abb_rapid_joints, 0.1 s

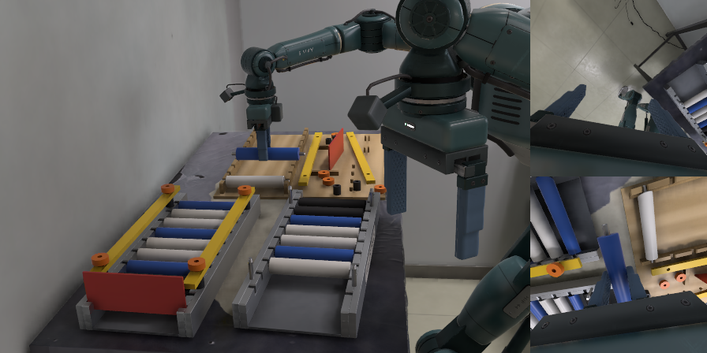R joints 96 53 -102 82 -86 84 40, 523 -340 134, -1 -1 -100, -20 -98 1, 28. L joints 134 83 -108 102 -79 115 -139, 355 458 310, -1 0 -100, 35 -94 0, 110. Torso joints 332. Base. Camera 514 1055 590, 1 -94 -35, -100 1 -6
T_ROB_R: MoveAbsJ [95.8,52.7,-101.6,81.9,-85.7,84.1,40.1], vmax, fine, tool0;
T_ROB_R: g_MoveTo 28.4;
T_ROB_L: MoveAbsJ [133.8,83.2,-107.6,102.1,-79.2,114.5,-138.9], vmax, fine, tool0;
T_ROB_L: g_MoveTo 110.0;
Set_torso [332.2];
Set_base [0.0,0.0,0.0];

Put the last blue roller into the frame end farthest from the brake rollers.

T_ROB_R: MoveAbsJ [96.5,47.9,-102.1,85.6,-84.8,83.8,48.9], vmax, fine, tool0;
T_ROB_R: g_MoveTo 22.4;
T_ROB_L: MoveAbsJ [133.9,83.2,-107.5,101.9,-79.0,114.7,-138.9], vmax, fine, tool0;
Set_torso [331.0];
Set_base [0.0,-0.2,0.0];
